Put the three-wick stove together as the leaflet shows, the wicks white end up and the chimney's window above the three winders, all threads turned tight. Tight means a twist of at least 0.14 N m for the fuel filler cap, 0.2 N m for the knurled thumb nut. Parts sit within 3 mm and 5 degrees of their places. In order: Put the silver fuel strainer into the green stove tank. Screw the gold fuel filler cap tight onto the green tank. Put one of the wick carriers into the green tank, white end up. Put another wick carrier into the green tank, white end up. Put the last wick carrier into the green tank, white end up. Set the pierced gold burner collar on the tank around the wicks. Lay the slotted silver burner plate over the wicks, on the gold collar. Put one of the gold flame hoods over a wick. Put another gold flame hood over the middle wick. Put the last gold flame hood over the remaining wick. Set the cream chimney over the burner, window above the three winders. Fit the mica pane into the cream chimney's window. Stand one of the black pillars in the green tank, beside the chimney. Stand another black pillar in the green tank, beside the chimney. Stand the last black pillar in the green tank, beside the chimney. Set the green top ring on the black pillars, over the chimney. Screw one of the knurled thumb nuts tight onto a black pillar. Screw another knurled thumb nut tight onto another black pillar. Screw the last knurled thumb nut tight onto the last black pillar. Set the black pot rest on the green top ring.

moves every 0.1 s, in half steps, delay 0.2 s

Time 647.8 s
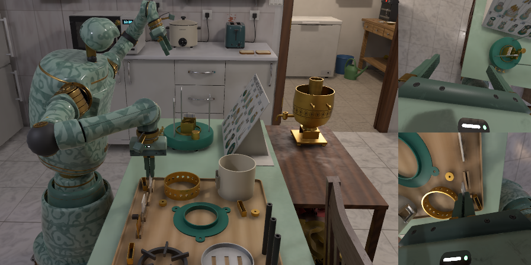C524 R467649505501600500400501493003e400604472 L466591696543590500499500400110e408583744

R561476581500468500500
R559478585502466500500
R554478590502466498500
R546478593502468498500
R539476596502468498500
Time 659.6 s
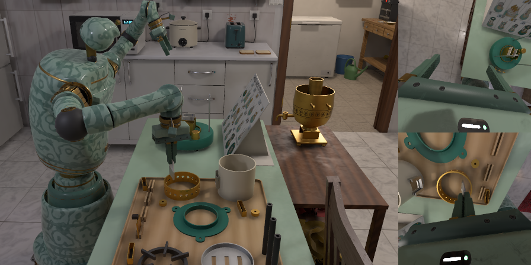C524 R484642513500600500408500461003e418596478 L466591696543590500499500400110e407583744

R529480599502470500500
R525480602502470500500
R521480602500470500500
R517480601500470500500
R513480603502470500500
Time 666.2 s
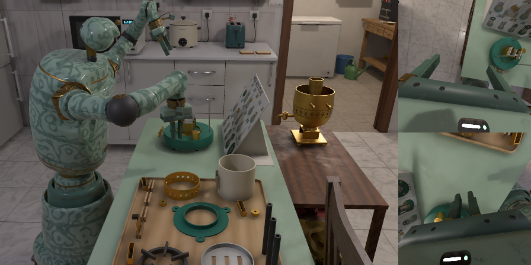C524 R482646561500600501408500462017e448593499 L466591696543590499499500400110e407583744

R489520431500538500500
R489518431500536500500
R487518433498536500500
R487520433498538500500
R489520433498538500500
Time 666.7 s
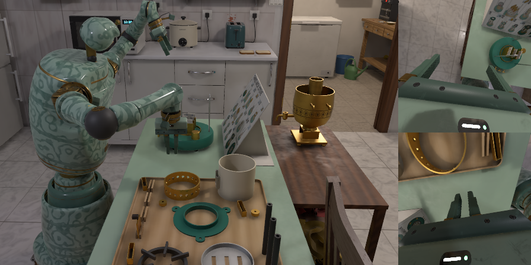C524 R479651543500600501400500496017e435598486 L466591696543590499499500400110e407583744

R489520433500538500500
R488518437500534500500
R489514447498528500500
R494508469498518500500
hold
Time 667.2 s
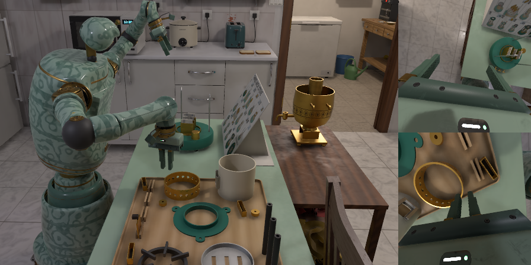C524 R476657525500600501405500530017e422602478 L466591696543590499499500400110e407583744

hold
hold
hold
R500508500
R500518500
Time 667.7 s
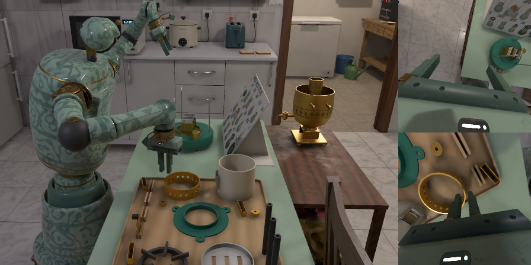C524 R476657523500600500407500536017e419603477 L466591696543590499499500400110e407583744

R500524500
R500526500
R500524500
R498524500
R498524500
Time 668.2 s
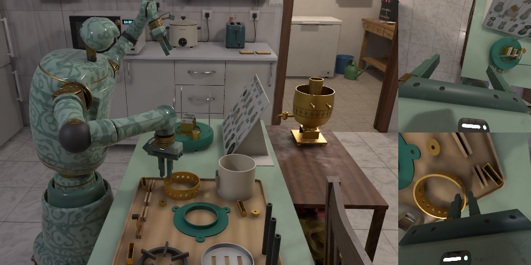C524 R476663523500600500406500535017e420605477 L466591696543590499499500400110e407583744

R498524500
R500514500
hold
hold
R498498500502498500484
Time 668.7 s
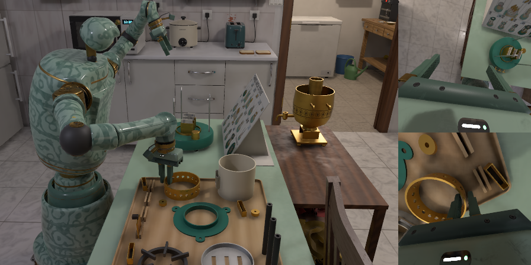C524 R476669523500600500406500535017e420606477 L466591696543590499499500400110e407583744

hold
R500500500500500500500
hold
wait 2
R500484502
R503466510
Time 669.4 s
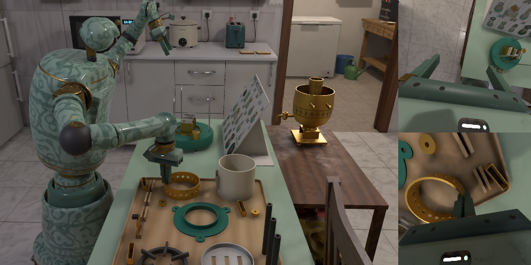C524 R476668523500600501406500535004e420606477 L466591696543590499499500400110e407583744

R514448530500502500500
R527438555
R536438574500502498500
R539442582500504498500e575468549
R541444583
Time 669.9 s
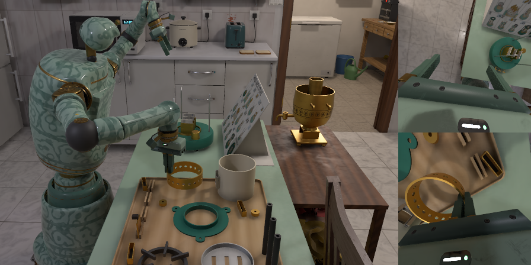C524 R479659529500600501407499536004e426603480 L466591696543590500499500400110e407583744

R541444585500502498500
R538444588500504498500
R534444590
R526444591500502498500
R518446592500502500500
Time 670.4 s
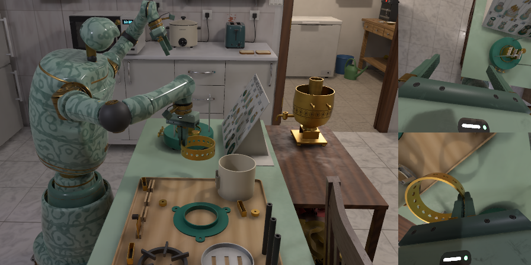C524 R490643552500600500408500539004e446595496 L466591696543590500499500400110e407583744

R508444594502504498500
R498444595502504498500
R488444596
R480446595500502500500
R472448592500504500500
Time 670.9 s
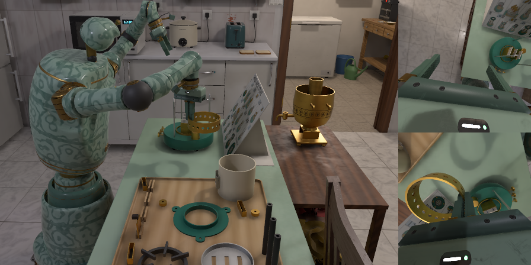C524 R495629578500600500409499542004e458586516 L466591696543591500499500400110e407583744

R467450591
R463450591502502498500
R462452594502504498500
R460464596
R462484594500502500500
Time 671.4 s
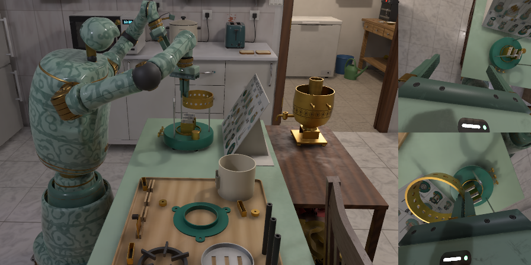C524 R487615603499600500410499544004e462576538 L466591696543591500499500400110e407583744

R469528575500502500500
R478570551502504498500
R489596524e527574507
R495606507
R498608498
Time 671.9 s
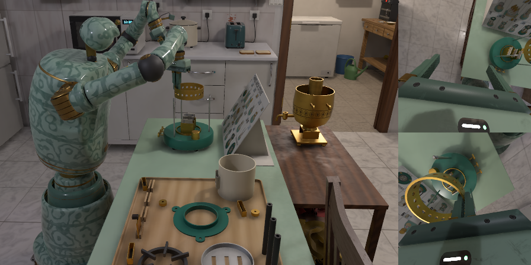C524 R478618625500600500412500547004e463577556 L466591696543590499499500400110e407583744

R498604498
R498588498
R498564498
R498534498
hold
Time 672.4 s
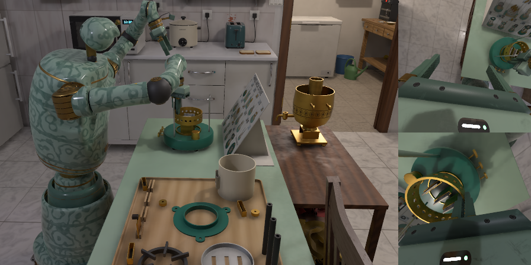C524 R478646626500600501412499547004e468597554 L466591696543591499499500400110e407583744

hold
hold
R500500500
R500506500498500500500
R500510500
R498514500
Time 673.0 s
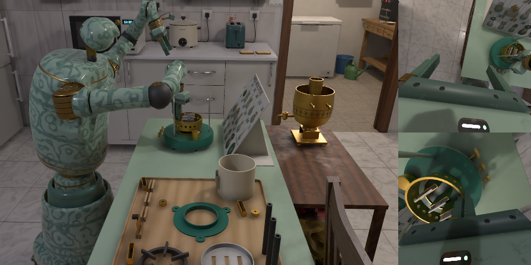C524 R478651626500600501412500547004e468599554 L466591696543590499499500400110e407583744

R498516500
R498516498
R498512498
R500508500
R500504500
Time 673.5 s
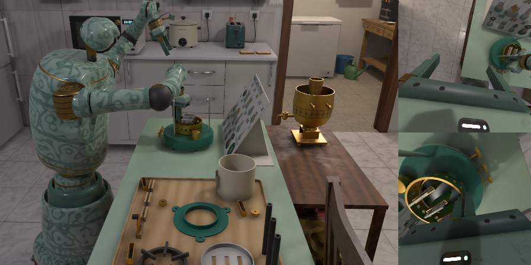C524 R478655626499600500412499547004e468602554 L466591696543591499499500400110e407583744

hold
hold
R498500500500500500511
hold
hold
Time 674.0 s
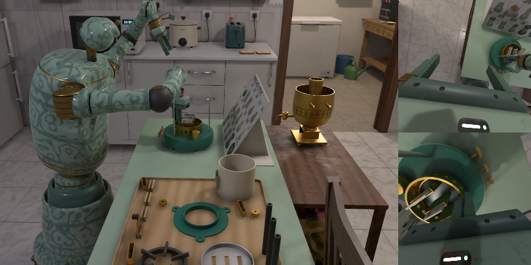C524 R478656626500600500412500547004e468603554 L466591696543590499499500400110e407583744

hold
hold
hold
R500486498
R500472498
R500464500
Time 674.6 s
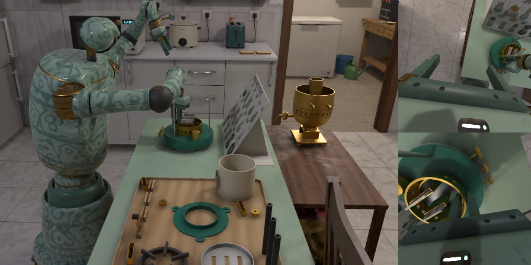C524 R478656626500600500412500547015e468603554 L466591696543591499499500400110e407583744

R500458498
R503436492500504500500
R510418481498510498500e494454489
R521422457498514496500e494458471
R534438433498516496500e491460447
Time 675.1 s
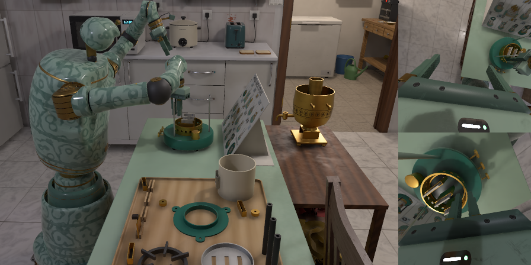C524 R479643625500600500413500549015e468595554 L466591696543591499499500400110e407583744

R541464414498518498500
R544486406498518498500
R546500403498516498500
R546506401496516497500
R541508400496516497500
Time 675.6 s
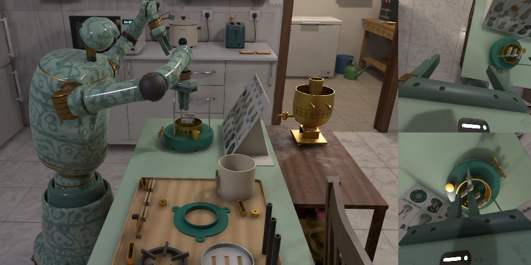C524 R487632607503600499421503561015e465587539 L466591696543590499499500400110e407583744

R537506400498516498500
R535506399498516498500
R531508397496516497500
R525508396496516497500
R523506394496518499500
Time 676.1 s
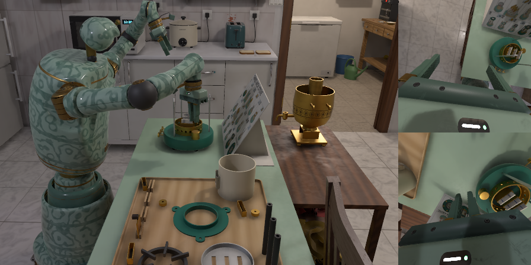C524 R500634577504600496432506573015e460588520 L466591696543590499499500400110e407583744

R516506393496518499500
R512506394496516497500e465512444
R508506394498516496500
R504506393496516499500
R500506391496516499500
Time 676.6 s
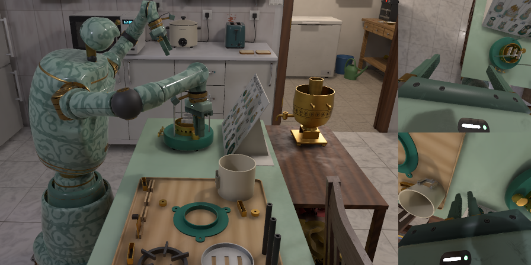C524 R505636550506600492444510582015e451589503 L466591696543590499499500400110e407583744

R498506393496516499500
R494506394496516499500
R490506392496518499500
R484506393496518499500
R478508394496516499500
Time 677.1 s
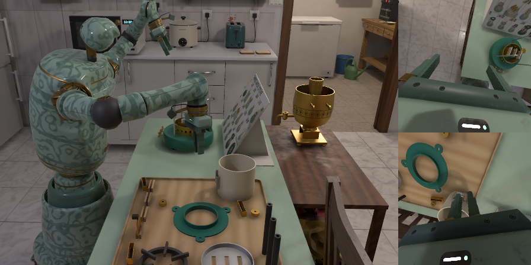C524 R505638518506599488459513590015e440592491 L466591696543590499499500400110e407583744

R474506394496516499500
R470506397496516499500
R465506398496516499500
R461506400496516499500
R459506400496518501500
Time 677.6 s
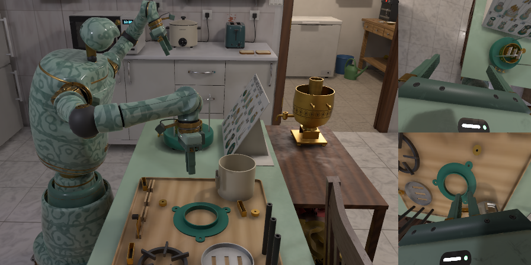C524 R498640489505599485473516595015e427595481 L466591696543590499499500400110e407583744

R459508400496518501500
R459514402496516501500
R459522404494516499500
R465540414494516499500
R468558425496516501500
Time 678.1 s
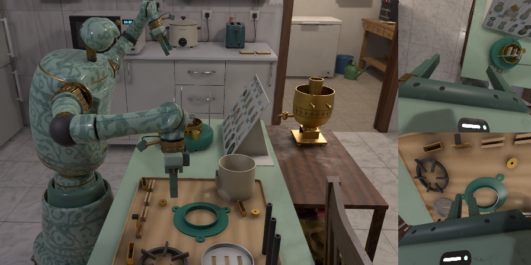C524 R487643462503598481489519598015e415599476 L466591696543590499499500400110e407583744

R480562454498512500500
R489556479498510498500
R497532494
R500510500498502500500
hold
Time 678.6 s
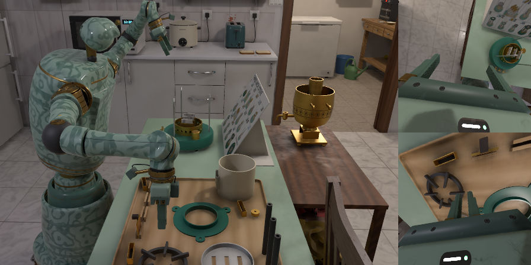C524 R481658448500598479501521598015e410603474 L466591696543590499499500400110e407583744

hold
R498498500 B500499501
B502491509
B506477522
B510463536
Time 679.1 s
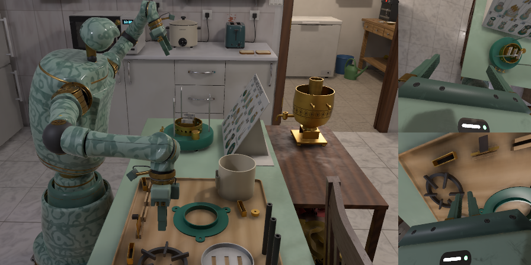C524 R482658448500597478501522597015e410604474 L465591696543590500500500400110e407583744

B512454545
B513451548
B512454545
B510464535
B506478521
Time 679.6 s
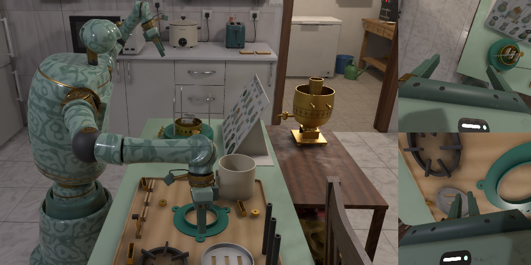C524 R511658446503598478486522597015e434604462 L458591689542590506515500401110e395583729

hold
hold
hold
hold
hold
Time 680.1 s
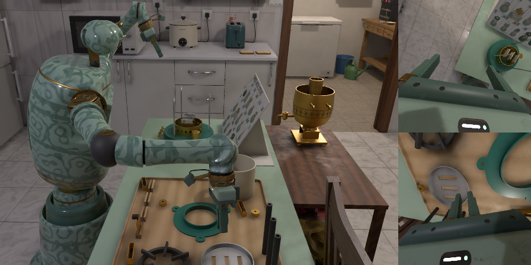C524 R522658447505597478481522596015e447604457 L456591686542590508520500402110e389583721

hold
hold
hold
hold
R498516500
R498534500
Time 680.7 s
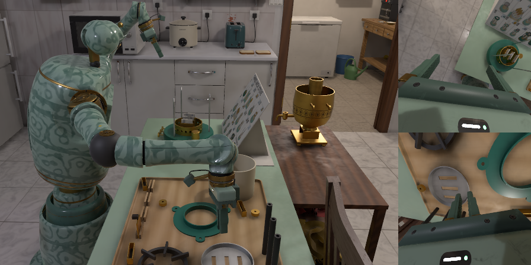C524 R522658447505598478481522596015e447604457 L456591686542590508520500402110e389583721

R498540498
R498538500
R498530500
R500522500
R500518500500502498500
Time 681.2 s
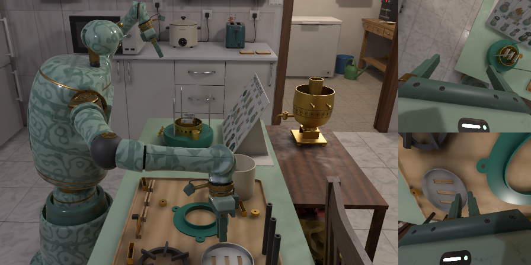C524 R522666447504597478481522596015e447605457 L456591686542590508520500402110e389583721

R498516500
R498510500
hold
hold
hold
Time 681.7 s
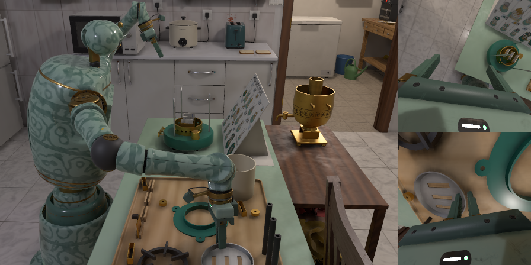C524 R521672447505597478482522596015e447607458 L456591686542590508520500402110e389583721

hold
hold
R500498500
hold
hold
R500500500
hold
R500500500500500500485
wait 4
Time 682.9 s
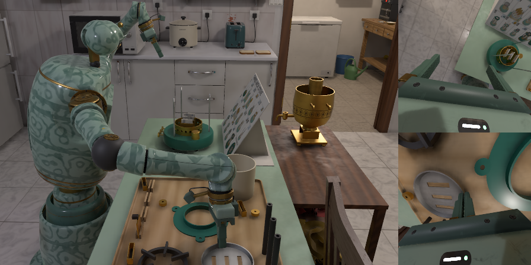C524 R522672447505597478482522596002e448607458 L456591686542590508520500402110e389583721

hold
R498482500
R498464500500498500500
R499438506500492500500
R500418518500486500500
R499412540500482500500
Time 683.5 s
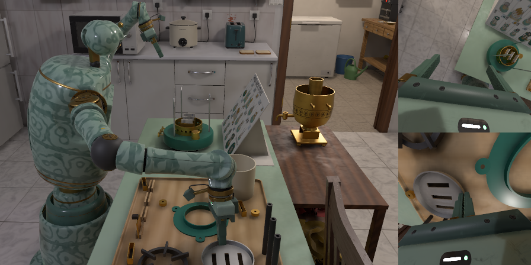C524 R522668447505598479481522596002e447606457 L456591686542591508520500402110e389583721

R498418563498480500500
R498432581498478500500
R496448595500478502500
R497460601500478502500
R496466605500478500500
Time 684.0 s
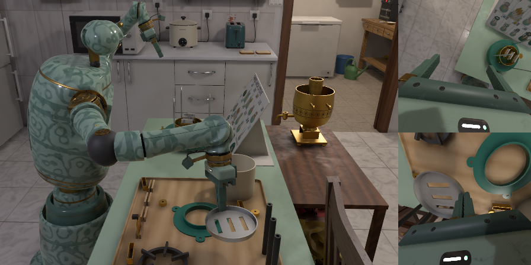C524 R521647459509597479466523591002e446602457 L456591686542590508520500402110e389583721

R494470606500478500500e526478515
R494470606500478500500e531474520
R492468606500478500500
R490470606500478500500
R488470606500478500500
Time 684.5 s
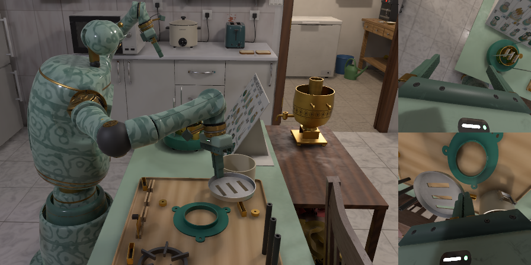C524 R520638487512597481448522582002e452597461 L456591686542591508520500402110e389583721

R483470605500478500500
R481470603502480500500
R477470604502480500500
R475470604500478500500
R475470604500478500500
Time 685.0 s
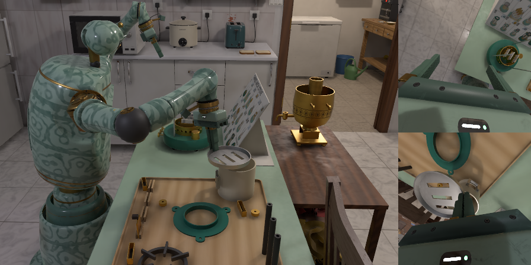C524 R517631513515597484434523571002e463591470 L456591686542591508520500402110e389583721

R473470602500478500500
R471470603500478498500
R469470601500478498500
R466470599502478500500
R465468599502478500500
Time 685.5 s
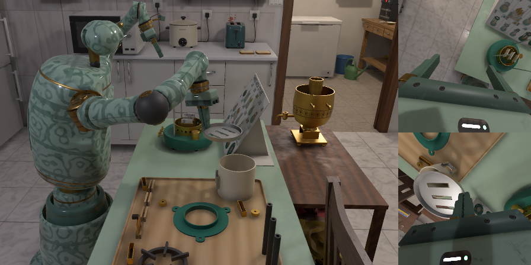C524 R510623543519597487420523555002e474584485 L456591686542591508520500402110e389583721

R463468600500480500500
R460468598500480500500
R458470596502478500500
R456468596502478500500
R454468595502478498500
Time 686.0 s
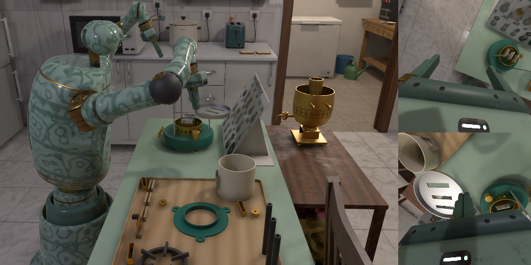C524 R500615570520597491410522538002e481576505 L456591686542591508520500402110e389583721

R452468595502478498500
R450470595500478500500
R450472593500478500500
R450480593502480500500
R451504591502480500500e490506582
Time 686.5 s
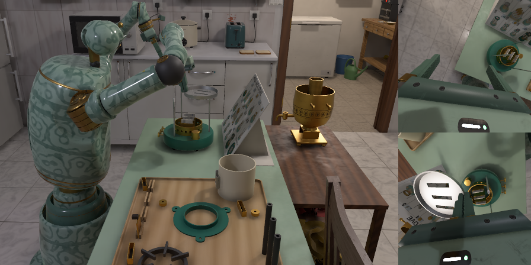C524 R488607596522598495404522519002e481569528 L456591686542591508520500402110e389583721

R456532580502478498500e500528575
R469566556502480498500e512546547
R484592528502484500500
R495604509
R498600502
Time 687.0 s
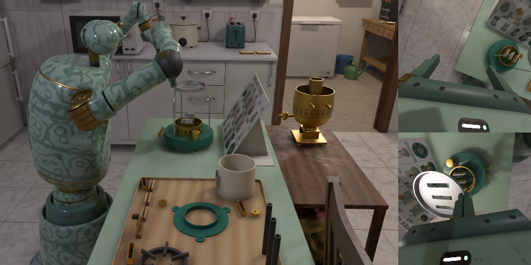C524 R476613618523597500403523500002e479572548 L456591686542591508520500402110e389583721

R496584501500498500500
R498564498
R500534498
hold
hold
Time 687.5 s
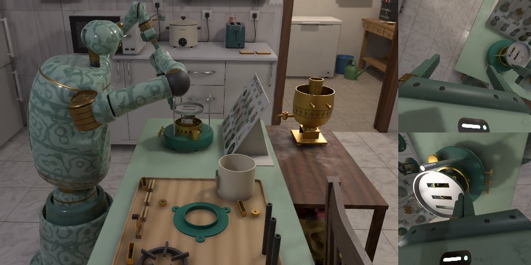C524 R476637619522598501403522496002e485587549 L456591686542590508520500402110e389583721

hold
hold
R498502500502502500500
R498508500502504500500
R498516498
R498520498500502498500
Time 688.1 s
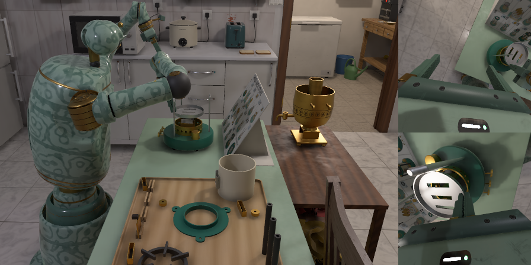C524 R475639619522598501402522497002e485588549 L456591686542590508520500402110e389583721

R498522498e504522501
R498522500
R500522500
R500522500
R498520498
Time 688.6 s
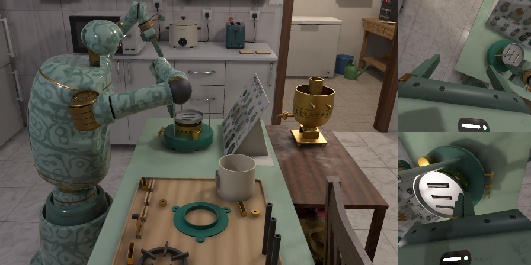C524 R475645619522598501402522499002e486593550 L456591686542591508520500402110e389583721

R498514498
R500506500
hold
hold
hold
hold
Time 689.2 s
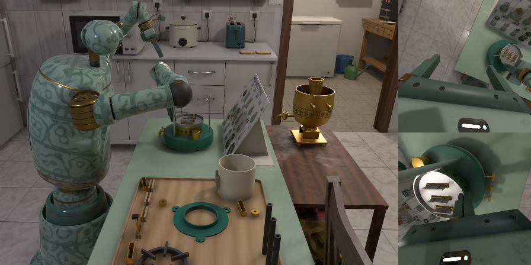C524 R475649619522598501402522499002e487596550 L456591686542590508520500402110e389583721

R498500498
hold
hold
R498500500
hold
hold
R500500500500500500512
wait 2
R498500498
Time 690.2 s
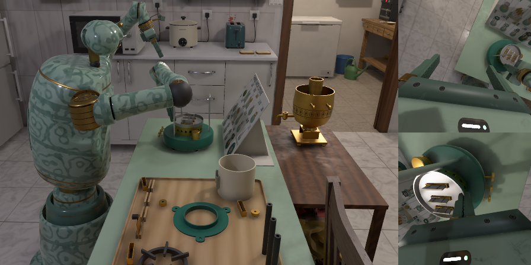C524 R475649619522598501403522499003e486596550 L456591686542590508520500402110e389583721

hold
hold
hold
R500486500500500500512
R500468500
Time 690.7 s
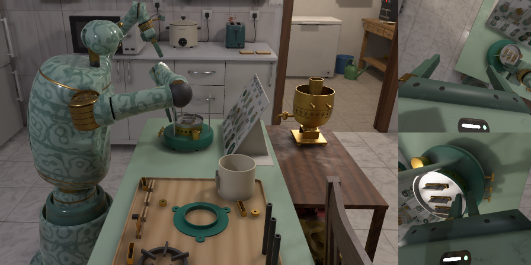C524 R475650619522597501403522499014e487596550 L456591686542590508520500402110e389583721

R500448500
R500430500
R500410500
R500396498
R499390496
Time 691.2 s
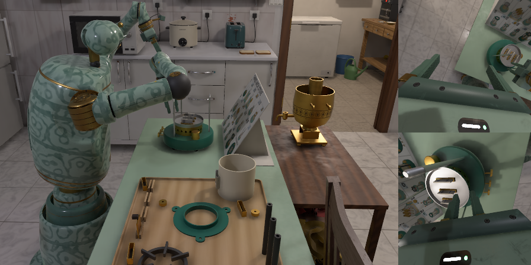C524 R475637619522598501403522499026e485589550 L456591686542590508520500402110e389583721

R501392490500500502500e477438493
R508408465
R516428435498500502500
R523464412499498504500
R525498398
